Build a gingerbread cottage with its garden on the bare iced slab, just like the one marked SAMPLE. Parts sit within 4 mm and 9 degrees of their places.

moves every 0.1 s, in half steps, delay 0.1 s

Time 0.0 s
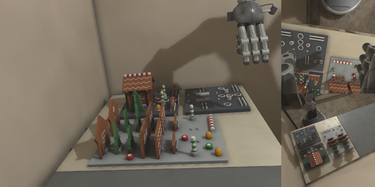C518 R590557498500600500494500400152t500408676i530590678m500590678r470590678e670443463

hold
R500496500
R500484500e500484500
R500468500e500466500
R500454500e500458500
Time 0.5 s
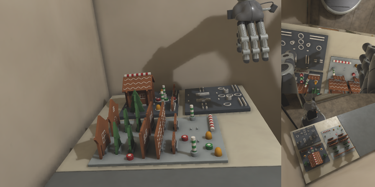C518 R590554498500600500494500400152t500408676i530590678m500590678r470590678e670441463

R500448500e504458498
R500454500e502460499
R500462500e500460500
R500462500e498460501
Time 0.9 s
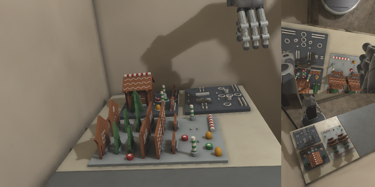C518 R590544498500600500494500400152t500408676i530590678m500590678r470590678e671432462

R500460500e500460500
R500462500e500460500
R500464500e498460501
R500474500e495462503
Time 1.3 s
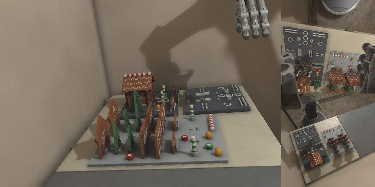C518 R590535498500600500494500400152t500408676i530590678m500590678r470590678e671423463

R500488500e496478502
hold
hold
hold
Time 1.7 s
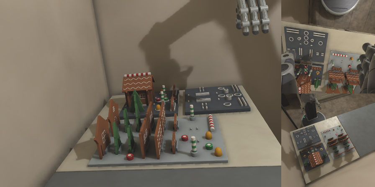C518 R590533498500600500494500400152t500408676i530590678m500590678r470590678e670418463

hold
hold
Ri500505498r500505498
Ri500516492r500516492
Ri500522488r500522488
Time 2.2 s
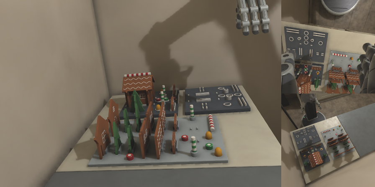C518 R590532498500600500494500400152t500408676i530595676m500590678r470595676e670418463

Ri500523486r500523486
Ri500516489r500516489
Ri500513490r500513490
Ri500509493r500509493
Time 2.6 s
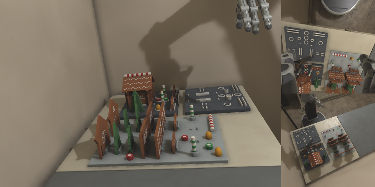C518 R590532498500600500494500400152t500407676i530618662m500590678r470618662e670418463

hold
Ri500503497r500503497
Ri500501499r500501499 B508500500
B521500501
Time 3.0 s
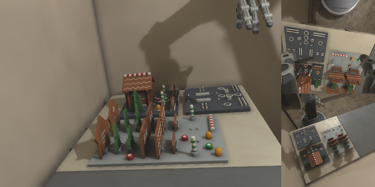C518 R589532498500600500494500400152t500407676i530624657m500590678r470624657e669418463

B536500501
B547500502
B553500502
B554500502
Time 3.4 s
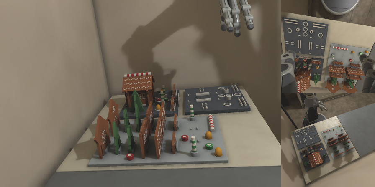C518 R572532499500600500495500400152t500407676i530625657m500590678r470625657e656418464

B549500502
B539500502
B524500501
R507496501 B509500501
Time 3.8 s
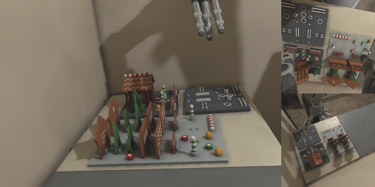C518 R551533499501600500495500400152t500407676i530625657m500590678r470625657e632418465

hold
hold
hold
hold
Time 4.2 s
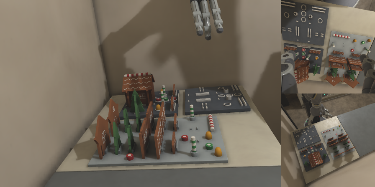C518 R552532499500600500495500400152t500407676i530625657m500590678r470625657e632418464

hold
hold
hold
R497500499t500501500m500499500
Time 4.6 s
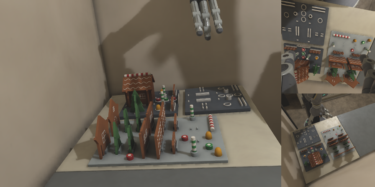C518 R552532499500600500495500400152t500407676i530625657m500590678r470625657e632418464

R492502488500502500500t500509500m500491500
R484508476500506500500t500512500m500488500
R474534459500510500500t500511500m500489500
R462560443500512500500t500509499m500490499
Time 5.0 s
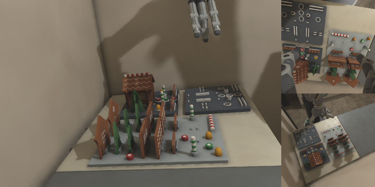C518 R548536494500600500491500400137t500418676i530625657m500579679r470625657e629419464

R457574436500514500500t500508499m500489499
R457578436500514500500t500507499m500489499
R458580436501514502500t500507500m500488500
R460576439499512503500t500507500m500487500
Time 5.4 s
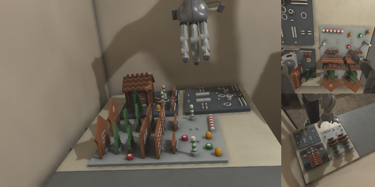C518 R540551482501600500481500402118t500426676i530625657m500567678r470625657e619423463

R472554456499508503500t500507500m500487500
R484532476501506502500t500508500m500487500
R491520485t500509500m500487500
R491520485498502501500t500509500m500488500
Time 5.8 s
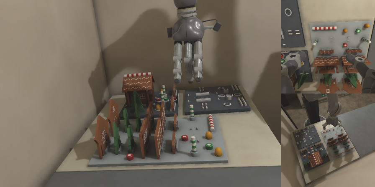C518 R535561473501600501475501403096t500433676i530625657m500552678r470625657e609428460

R488522484498504501500t500510500m500488500
R490522483t500510500m500488500
R491522485500504500500t500510500m500488500
R489520485t500510500m500488500
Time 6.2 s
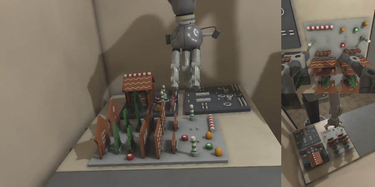C518 R532567469501600500472500404069t500445676i530625657m500536678r470625657e604431459

R488520484501502502500t500511500m500489500
R491522485501504502500t500512500m500495500
R492522484500504500500t500512500m500495500
R491522485t500512500
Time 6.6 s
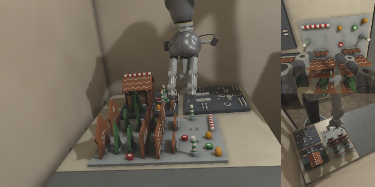C518 R530572465500600500469501405047t500457676i530625657m500527678r470625657e600433457

R489522485498502501500t500512500m500498500
R491522485498504501500t500513500
R491522485500504500500t500503499i500499501m500494499r500499501
R491522485501504502500t500510497i500495504m500482494r500495504
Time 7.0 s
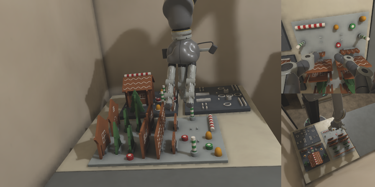C518 R527577462501600500467500406032t500469676i530625657m500525678r470625657e596437456

R491522485t500503499i500500501m500498499r500500501
R491520485500504500500t500511497i500497503m500490496r500497503
R491522485t500501501i500503498m500511503r500503498
R489524485500502500500
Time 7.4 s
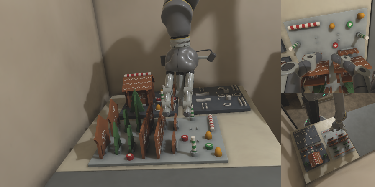C518 R525582459500600500464500407016t500476674i530623659m500515675r470623659e592440454

R491522485500504500500t500497502
R491522486
R492522488499502503500
R493522490498502501500
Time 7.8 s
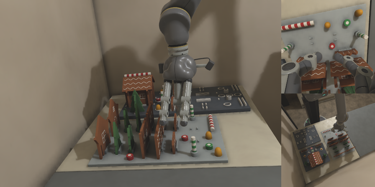C518 R523587455500600500462500407028t500473676i530625657m500525677r470625657e588443452

R496520491500502500500
R497522493
R497522495
R496522495500502500500e489514490
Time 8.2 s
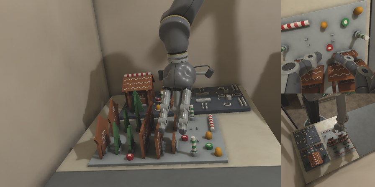C518 R522592454500600500461500408029t500473676i530625657m500525677r470625657e585447451

R496522495
R497522495
R498516496
R499512498
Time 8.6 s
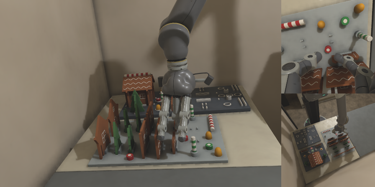C518 R522597453501600500461500408029t500473676i530625657m500525677r470625657e583450450

R500510500
R500508500
R500508500
R500508500
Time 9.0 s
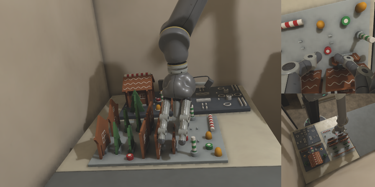C518 R522598453501600500461500408029t500473676i530625657m500525677r470625657e582451450

R500508500
R500508500
hold
hold
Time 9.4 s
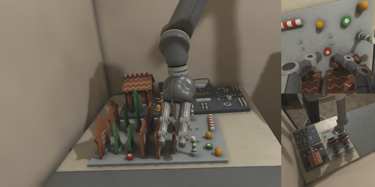C518 R522600453501600500461500408029t500473676i530625657m500525677r470625657e581452450

hold
R503514501499502503500
R504528503
R503528501
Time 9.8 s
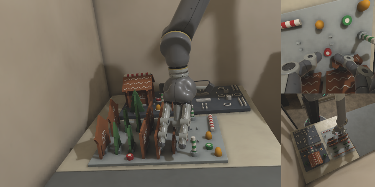C518 R522602453500600500460500408029t500473676i530625657m500525677r470625657e580453450

R500520500
hold
hold
R500502500
hold
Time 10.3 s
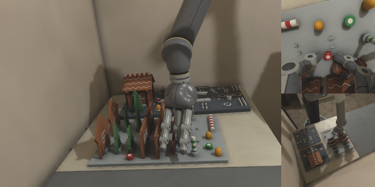C518 R522606453499600500460500408029t500473676i530625657m500525677r470625657e578455450

Rt500504500m500497501
Rt500505500m500496501
hold
Rt500502500m500498500
Rt500503499i500498501m500494498r500498501
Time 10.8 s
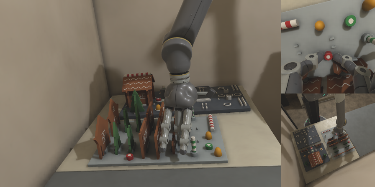C518 R522606453500600500460500408022t500477676i530625657m500522678r470625657e578455450

Rt500504499i500495505m500493498r500495505
R500498500i500493506r500493506
R500484500i500492506r500492506
R500466500t500504499i500492506r500492506
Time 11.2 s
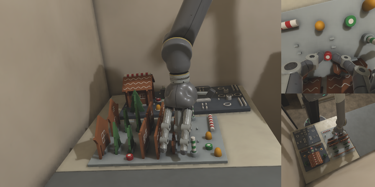C518 R522605453499600500460500408018t500478676i530618662m500519678r470618662e579454450

R501440502i500493505r500493505
R504422505i500492505r500492505
R515416522
R528424544497500499500i500494504r500494504
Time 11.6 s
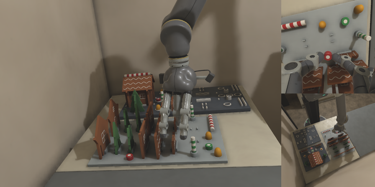C518 R523591454499600500460499408018t500478676i530610668m500519678r470610668e585447451

R541454567496498500500
R552484582494498501500e533470551
R556500586494498501500
R556504586495498503500
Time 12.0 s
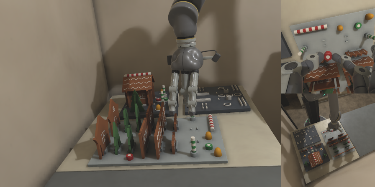C518 R534583471498600496461495408018t500478676i530606671m500519678r470606671e596436463

R556506586495498503500
R556508586494498501500
R554508587494498501500
R556510586495498503500
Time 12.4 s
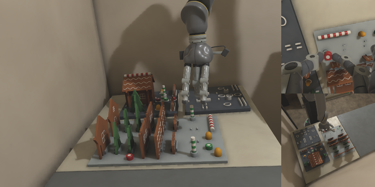C518 R546585491496600491463490408018t500478676i530606671m500519678r470606671e602435478

R556512586495498503500
R556514586495498503500
R556518586495500503500
R556520586496500502500e524514560
